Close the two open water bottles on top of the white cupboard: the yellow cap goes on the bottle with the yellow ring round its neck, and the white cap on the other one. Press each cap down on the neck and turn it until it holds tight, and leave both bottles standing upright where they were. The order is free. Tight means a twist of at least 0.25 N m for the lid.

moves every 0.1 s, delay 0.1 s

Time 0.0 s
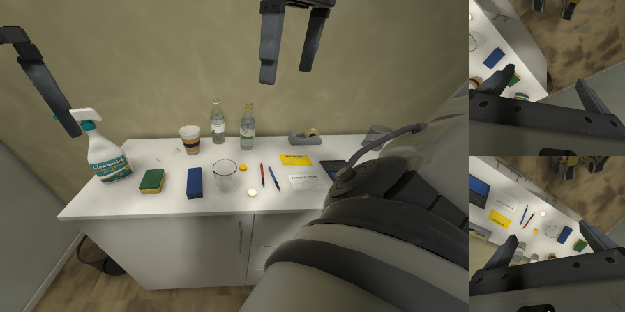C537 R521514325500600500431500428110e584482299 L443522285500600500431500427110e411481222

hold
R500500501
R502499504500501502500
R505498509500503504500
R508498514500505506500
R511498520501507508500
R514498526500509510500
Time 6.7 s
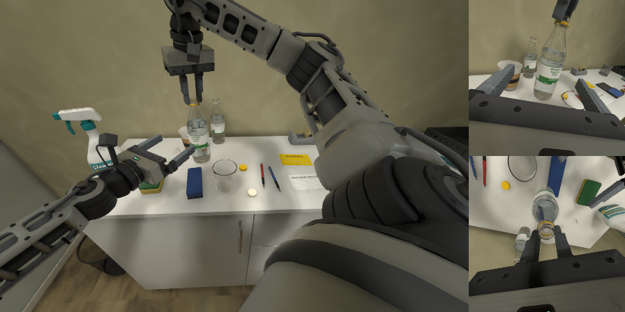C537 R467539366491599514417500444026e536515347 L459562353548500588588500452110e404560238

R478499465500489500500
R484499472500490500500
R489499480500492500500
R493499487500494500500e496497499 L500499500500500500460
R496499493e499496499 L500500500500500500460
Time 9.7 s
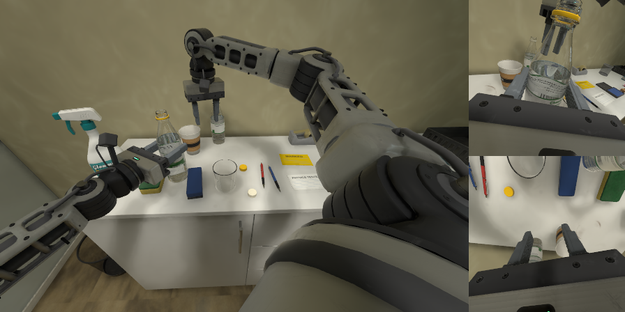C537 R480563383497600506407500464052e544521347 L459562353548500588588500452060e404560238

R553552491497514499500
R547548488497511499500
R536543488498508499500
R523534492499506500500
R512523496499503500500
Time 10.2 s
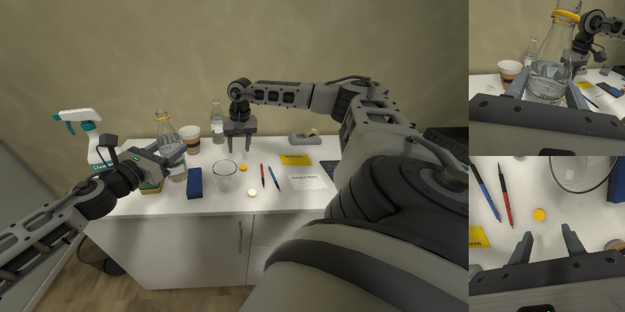C537 R506591379500600501401500486052e567531341 L459562353548500588588500452060e404560238

R504513498
hold
hold
hold
hold
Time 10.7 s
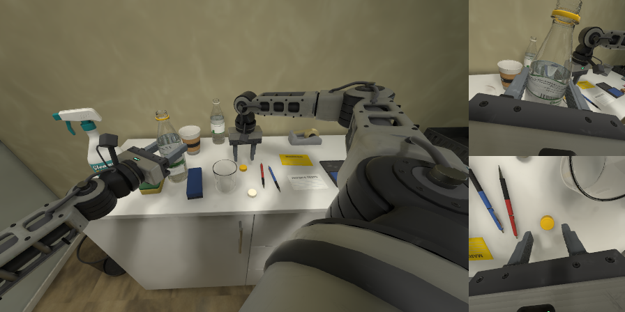C537 R509598378500600500401500489052e570533340 L459562353548500588588500452060e404560238

hold
hold
hold
R499503500
R499508501
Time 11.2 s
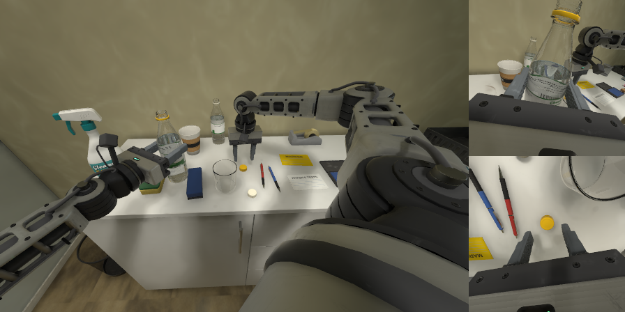C537 R509598378500600500401500489052e569533340 L459562353548500588588500452060e404560238

R500517501
R501523500
R500522500
R500518500
R500511500 L500499500
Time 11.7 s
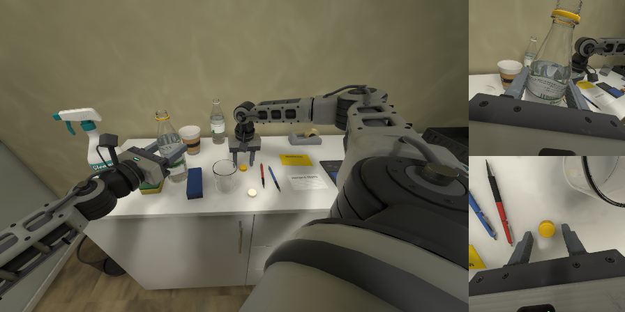C537 R509608378500600500401500489052e567535341 L459562353548500588588500452060e404560238

R500505500500500500460
R500501500500500500460
R500500500500500500460
R500499500500500500490
R500499500500500500490
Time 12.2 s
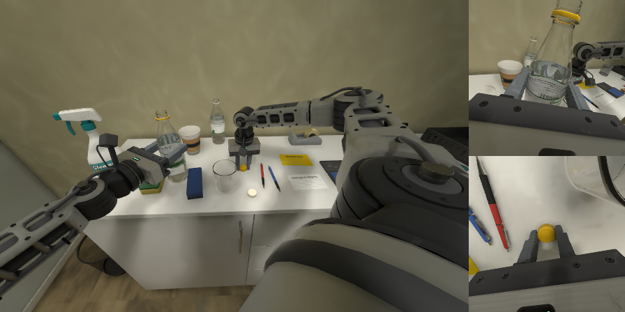C537 R509610379500600500401500489031e567535341 L459562353548500588588500452060e404560238

R500500500500500500490
R500499500
R500494500
R500487500
R500476499500499500500
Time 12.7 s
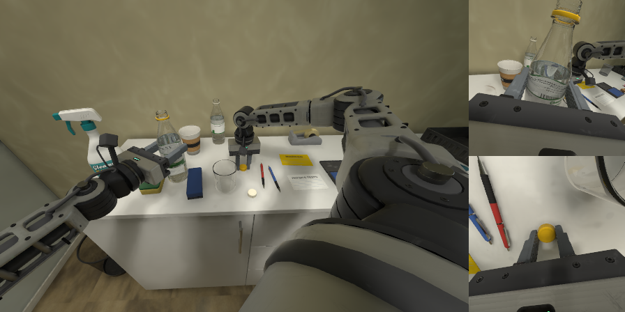C537 R509608379500600500401500489030e568535341 L459562353548500588588500452060e404560238

R501465499500498500500
R500455500500494500500
R499449500500491500500
R498448498500488500500
R495448496500485500500
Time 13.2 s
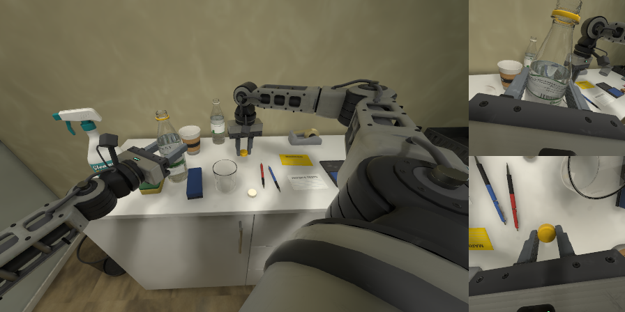C537 R509586379500600500402500478030e570531340 L459562353548500588588500452060e404560238

R486448492500484499500e487485505
R476448486499484499500
R465447480500483500500
R457448474500483500500
R451448470500484500500e456472508
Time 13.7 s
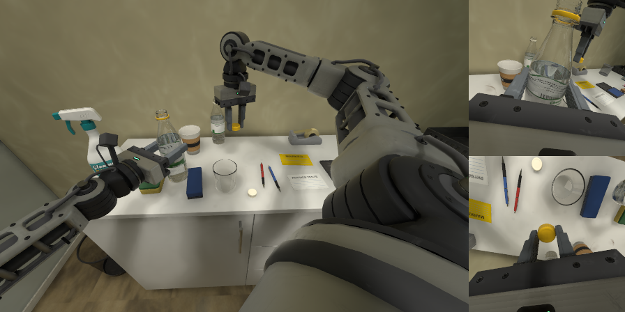C537 R498559373500600500412500452030e561523343 L459562353548500588588500452060e404560239

R448448469500484500500e453460501
R447450469500484500500e452452493
R449453469500484500500e453452486
R455463472500485500500e458463484
R462476477500487501500e464478486
